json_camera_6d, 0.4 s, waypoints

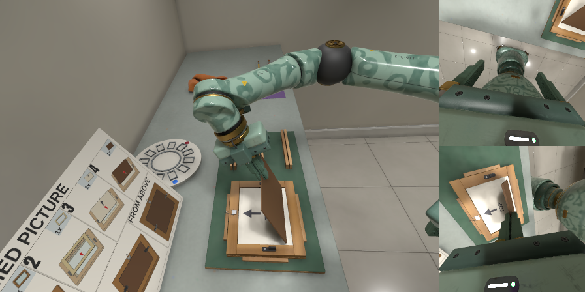R 98 64 577, 52 71 47, 84 -35 -41, 2. L 242 129 235, 12 77 63, 9 -64 76, 110. Base. Camera 572, -12 -77 -63
{"right": {"position": [0.098, 0.064, 0.577], "rotation": [0.124, -0.613, 0.780, 0.844, -0.348, -0.408], "gripper": 0.002}, "left": {"position": [0.242, 0.129, 0.235], "rotation": [-0.989, 0.037, 0.144, 0.087, -0.639, 0.764], "gripper": 0.110}, "base": [0.000, 0.000, 0.000]}

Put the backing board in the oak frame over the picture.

{"right": {"position": [0.100, 0.068, 0.584], "rotation": [0.117, -0.603, 0.789, 0.845, -0.357, -0.398], "gripper": 0.000}, "left": {"position": [0.242, 0.129, 0.235], "rotation": [-0.989, 0.037, 0.143, 0.087, -0.639, 0.764], "gripper": 0.110}, "base": [0.000, 0.000, 0.000]}
